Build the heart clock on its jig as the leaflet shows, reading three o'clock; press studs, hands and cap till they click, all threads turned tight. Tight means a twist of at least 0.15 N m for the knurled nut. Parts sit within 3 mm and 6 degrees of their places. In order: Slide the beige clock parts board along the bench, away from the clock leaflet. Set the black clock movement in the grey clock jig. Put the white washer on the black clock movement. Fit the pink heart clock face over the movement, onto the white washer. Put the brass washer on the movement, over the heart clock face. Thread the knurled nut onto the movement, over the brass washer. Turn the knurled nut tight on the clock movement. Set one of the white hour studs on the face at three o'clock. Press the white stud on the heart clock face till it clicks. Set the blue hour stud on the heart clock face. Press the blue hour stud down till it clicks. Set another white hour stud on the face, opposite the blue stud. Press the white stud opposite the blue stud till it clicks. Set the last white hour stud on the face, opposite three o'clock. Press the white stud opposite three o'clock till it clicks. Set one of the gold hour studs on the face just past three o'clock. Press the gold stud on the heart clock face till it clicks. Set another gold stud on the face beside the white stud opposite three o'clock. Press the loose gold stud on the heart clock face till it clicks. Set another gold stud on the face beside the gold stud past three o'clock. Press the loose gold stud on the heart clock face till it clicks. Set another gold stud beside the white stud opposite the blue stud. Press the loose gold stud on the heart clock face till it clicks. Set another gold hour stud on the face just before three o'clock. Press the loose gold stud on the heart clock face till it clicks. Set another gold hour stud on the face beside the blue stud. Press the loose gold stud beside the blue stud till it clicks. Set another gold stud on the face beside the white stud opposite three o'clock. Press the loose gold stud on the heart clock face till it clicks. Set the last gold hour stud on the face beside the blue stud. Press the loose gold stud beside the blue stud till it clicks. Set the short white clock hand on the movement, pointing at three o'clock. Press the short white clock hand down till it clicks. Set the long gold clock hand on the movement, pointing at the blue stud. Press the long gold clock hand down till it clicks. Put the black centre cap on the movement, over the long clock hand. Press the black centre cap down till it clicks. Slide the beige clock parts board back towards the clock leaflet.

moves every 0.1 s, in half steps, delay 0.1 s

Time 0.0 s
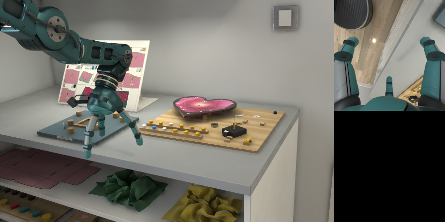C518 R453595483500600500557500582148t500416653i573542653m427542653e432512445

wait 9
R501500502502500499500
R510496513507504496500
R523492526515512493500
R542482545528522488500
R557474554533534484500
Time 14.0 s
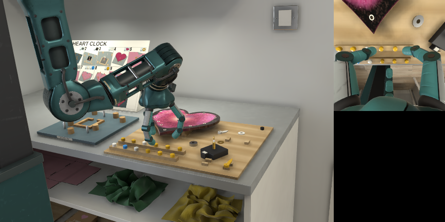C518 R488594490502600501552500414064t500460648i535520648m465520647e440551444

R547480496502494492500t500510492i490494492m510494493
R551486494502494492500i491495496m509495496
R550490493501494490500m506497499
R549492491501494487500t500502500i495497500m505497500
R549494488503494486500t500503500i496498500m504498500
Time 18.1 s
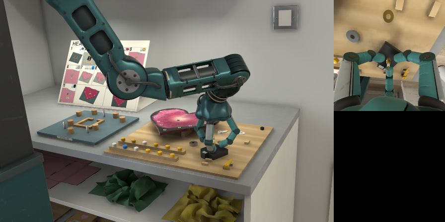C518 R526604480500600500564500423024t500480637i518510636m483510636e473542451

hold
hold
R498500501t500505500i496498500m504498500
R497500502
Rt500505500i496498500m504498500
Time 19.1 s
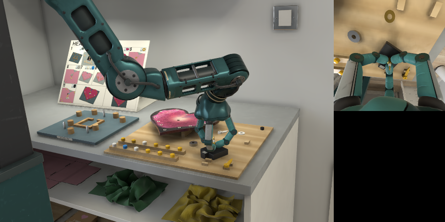C518 R525603480500600500564500423008t500488636i511506636m489506636e472542451

Rt500499500i501500500m504497500
Rt500501498i498499498m502499498
R500498500t500503497i495497496m504498496
R500490500499500498500
R503478505499498494500
R520466525499488487500
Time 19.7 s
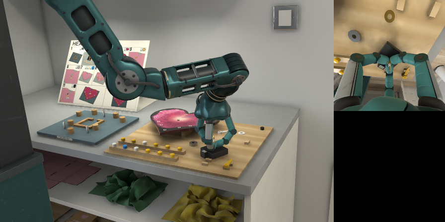C518 R525603480501600500564500423004t500490636i510505636m492505636e472542451

R539460551498478482500
R554462579495466489500t500503498
R556468602493454497500
R539474612496446500500t500504498i495497497m504498497
R518476616502440499500i494496495m505497496
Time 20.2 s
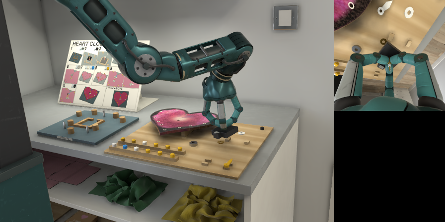C518 R536593497511599499581491443004t500490636i509505636m492505636e484534462

R490478617508432495500t500505497i494496495
R466480615511426488500i494496495
R449484614511426484500t500504497i494496496
R439488611509426480500
R430492603510426478500
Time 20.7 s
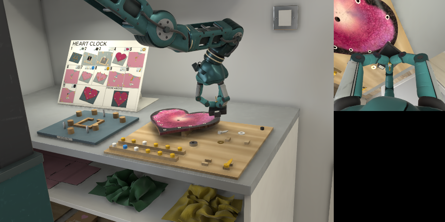C518 R532588529515598513599484503003t500491636i509505636m492505636e489519483

R422492598511428476500
R410496587510428475500
R404496576511430472500
R398498547514436470500
R394498519518444468500
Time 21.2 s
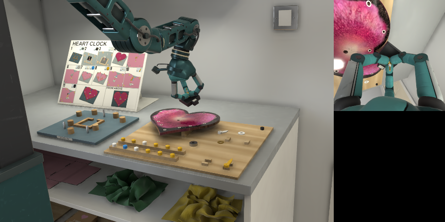C518 R510586556522591535568460561003t500491636i509505636m492505636e472525492

R396502485520454468500
R401502455526462470500
R403500443528462469500
R396500447524454466500
R393502475512446467500
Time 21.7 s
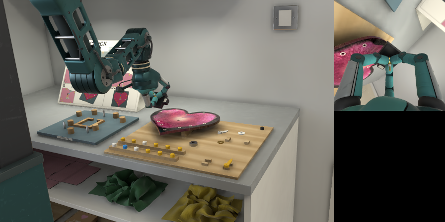C518 R481586551526574562521433571003t500491636i509505636m492505636e447546468

R398504526489440471500
R411504569469440477500
R435504588457450487500
R449504588453460492500
R442502569450460491500
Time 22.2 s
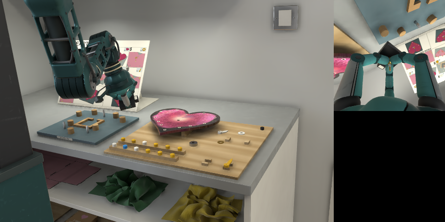C518 R456587559508579561466444576003t500490636i509505636m492505636e439545473

R425502542451452490500t500504498i494495495
R421502521454452491500
R440504502461464494500
R457506491466474495500i494495495
R464508487469476496500i494495495
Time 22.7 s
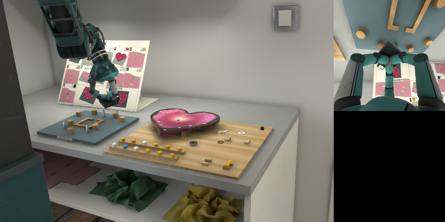C518 R437588569498597523433482572003t500490636i509505636m492505636e432525503

R459510476472472496500i494495495
R440518450475460497500i494495495
R435526437482454497500i494495495
R455528450496468498500i494495495
R478526472504484500500i494495495
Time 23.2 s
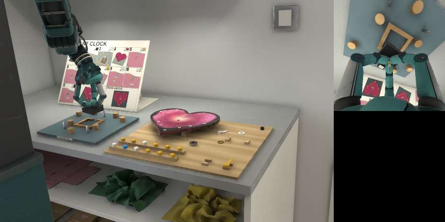C518 R424593559499600498412501547003t500490636i509505636m492505636e422520506

R495522489i494495495
R502516499i494495495
R501508502i494495495
Ri494495495
R499500498i494495495
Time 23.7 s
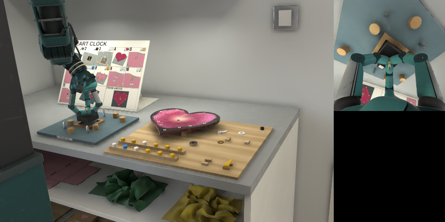C518 R421598555500600499409500541003t500490636i509505636m492505636e421526501

Ri494495495
Ri494495495
R501500502i494495495
Ri494495495
Rt500504497i494495495
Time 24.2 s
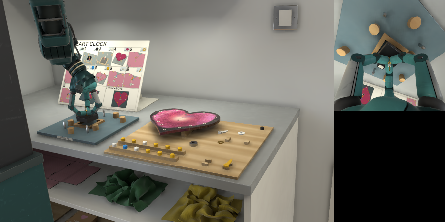C518 R421598555500600500409500541003t500490636i509505636m492505636e421526501

Ri494495495
Ri494495495
Ri494495495
Ri494495495
Ri494495495
Ri494495495
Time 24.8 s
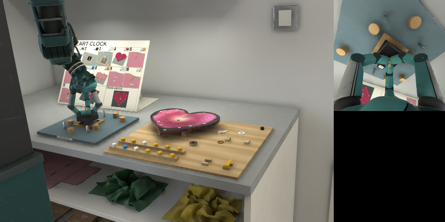C518 R421598555500600500409500541003t500491636i509505636m492505636e421525501

Ri494495495
R502500499500496500500i494495495
R504502500500488500500i494495495
R506506501500484500500i494495495
R503510501i494494495
R500514500i494494495
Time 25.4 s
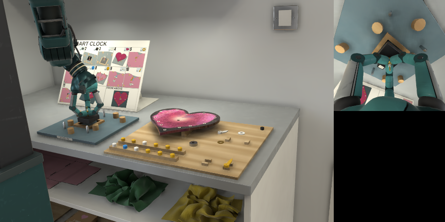C518 R421599556500600499406500534003t500491636i509505636m492505636e421527500

R500516500i494494495
R500514500i494494495
R502510499i494494495
R500504500i494494495
Ri494494495
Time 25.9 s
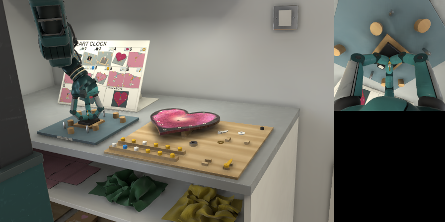C518 R421603555500600499406500534003t500491636i509505636m492505636e421526501

Ri494494495
R500500500i494494495
Ri494494495
Rt500502499i496496497m503498498
R500502500t500501500i499499500m501500500
Rt500499500i501500500m499500500
Rt500498500i501501500m499501500
R500500500t500498500i502501500m498501500
Rt500497500i502501500m497501500
R500498500t500493500i507504500m493504500
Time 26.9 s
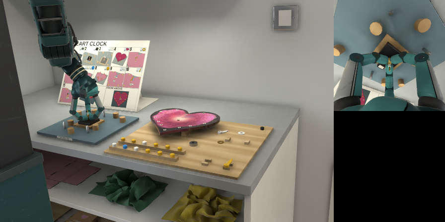C518 R421603556500600500406500534007t500488636i511506636m491505636e421525501

R502496499t500488500i511506500m489507500
R502490499t500489500
R500478500
R500466500497500499500
R501458502491500501500
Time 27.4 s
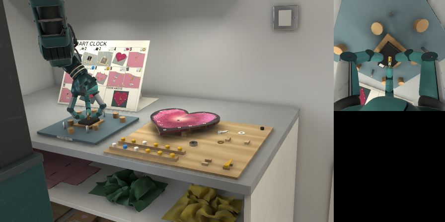C518 R421600555500600500406500534032t500475636i521512636m480512636e421526500

R516456511490498504500
R552458527498496501500
R589464529504494500500
R614476516508490497500
R625490504506490499500
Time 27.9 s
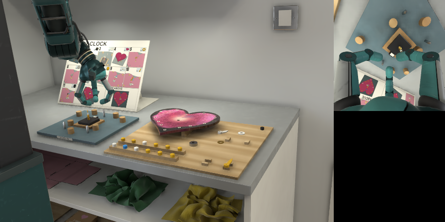C518 R432589560499600497405500531034t500475636i522513636m479512636e426525502

R627500499504490500500
R627504499502490499500
R625508493501492497500
R626510487501492497500
R624510479502490499500
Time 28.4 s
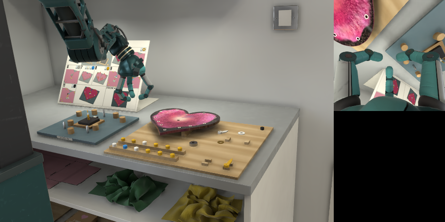C518 R463588560500600500403500523034t500475636i522513636m479512636e443529498

R624510472500490500500
R622512464500492500500
R618514459502492499500
R617516453501492497500
R611516447501492497500
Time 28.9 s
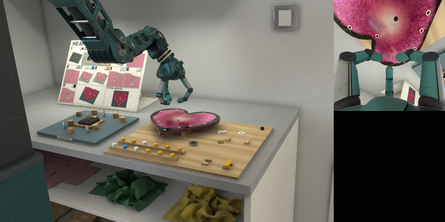C518 R501592552499600500401499513034t500475636i522513636m479512636e458530493

R609518441502492499500
R607518433502490499500
R604518428502490499500
R597520425499492498500
R591520422499494498500
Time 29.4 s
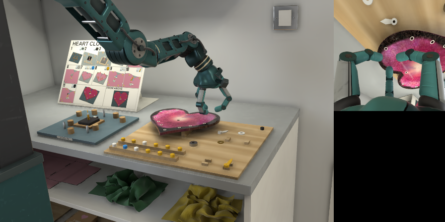C518 R531597535499600500400499505034t500475636i522513636m479512636e472530485

R578518428502494499500
R557516443502494499500
R537510461
R520506478499498498500
R510502489
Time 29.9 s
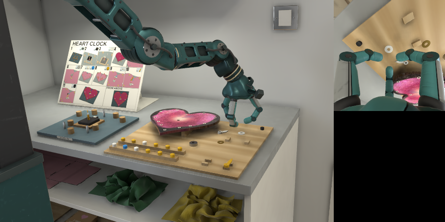C518 R550601517500600501400500499034t500475636i522513636m479512636e482528477

R504500495
R503500498
hold
R500500500
hold
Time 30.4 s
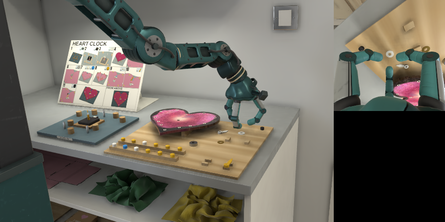C518 R552602516500600500400500499034t500475636i522513636m479512636e483528477

hold
R498512501
R497526499
R500530500
R500526500
R500518500
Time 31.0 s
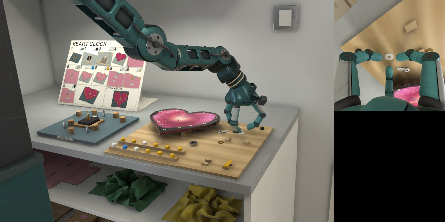C518 R551606516500600500400500499034t500475636i522513636m479512636e484527478

R500510500
R500506500
hold
Rt500500501i500500501m499501501
hold
